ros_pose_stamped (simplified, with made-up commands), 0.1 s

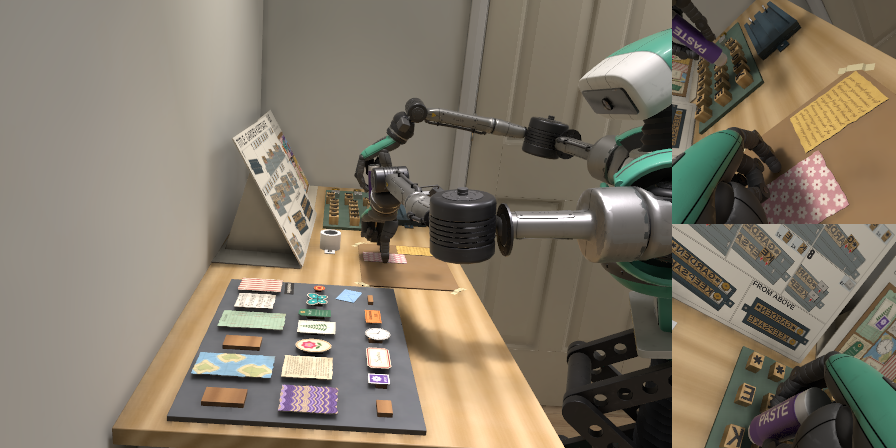R 692 -272 110, -9 -1 -100, 98 17 -9, 24, tips 15 26 124, 24 65 125, 7 64 125, -10 43 56, -22 42 51. L 581 -50 10, 0 1 -100, -41 91 1, 39, tips 15 -10 115, 15 -85 116, 6 -44 73, -10 -41 65, -22 -39 59. Base. Camera 220 1129 440, 36 -89 -28, -92 -39 6
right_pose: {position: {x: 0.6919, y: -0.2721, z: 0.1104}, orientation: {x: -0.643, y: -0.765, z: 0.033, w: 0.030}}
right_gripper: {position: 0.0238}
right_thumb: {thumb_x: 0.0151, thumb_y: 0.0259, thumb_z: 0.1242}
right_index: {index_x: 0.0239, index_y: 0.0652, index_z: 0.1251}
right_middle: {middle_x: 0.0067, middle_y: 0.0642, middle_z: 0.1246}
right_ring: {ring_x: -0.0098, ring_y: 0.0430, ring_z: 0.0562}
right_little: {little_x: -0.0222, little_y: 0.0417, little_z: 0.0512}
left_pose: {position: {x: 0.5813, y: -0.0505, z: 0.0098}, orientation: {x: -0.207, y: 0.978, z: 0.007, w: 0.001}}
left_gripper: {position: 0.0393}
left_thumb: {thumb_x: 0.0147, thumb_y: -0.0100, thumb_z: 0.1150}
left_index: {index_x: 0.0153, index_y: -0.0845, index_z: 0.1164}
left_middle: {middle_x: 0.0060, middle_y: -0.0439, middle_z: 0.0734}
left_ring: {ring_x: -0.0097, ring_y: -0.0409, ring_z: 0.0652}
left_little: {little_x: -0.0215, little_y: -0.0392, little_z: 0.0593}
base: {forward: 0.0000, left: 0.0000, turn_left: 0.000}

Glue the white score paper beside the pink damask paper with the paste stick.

right_pose: {position: {x: 0.6918, y: -0.2720, z: 0.1108}, orientation: {x: -0.643, y: -0.765, z: 0.033, w: 0.030}}
right_gripper: {position: 0.0089}
right_thumb: {thumb_x: 0.0171, thumb_y: 0.0419, thumb_z: 0.1202}
right_index: {index_x: 0.0219, index_y: 0.0552, index_z: 0.1221}
right_middle: {middle_x: 0.0057, middle_y: 0.0582, middle_z: 0.1226}
right_ring: {ring_x: -0.0099, ring_y: 0.0424, ring_z: 0.0558}
right_little: {little_x: -0.0219, little_y: 0.0418, little_z: 0.0513}
left_pose: {position: {x: 0.5811, y: -0.0503, z: 0.0148}, orientation: {x: -0.207, y: 0.978, z: 0.007, w: 0.001}}
left_gripper: {position: 0.0400}
left_thumb: {thumb_x: 0.0144, thumb_y: -0.0090, thumb_z: 0.1156}
left_index: {index_x: 0.0156, index_y: -0.0847, index_z: 0.1167}
left_middle: {middle_x: 0.0060, middle_y: -0.0440, middle_z: 0.0733}
left_ring: {ring_x: -0.0097, ring_y: -0.0399, ring_z: 0.0660}
left_little: {little_x: -0.0213, little_y: -0.0392, little_z: 0.0595}
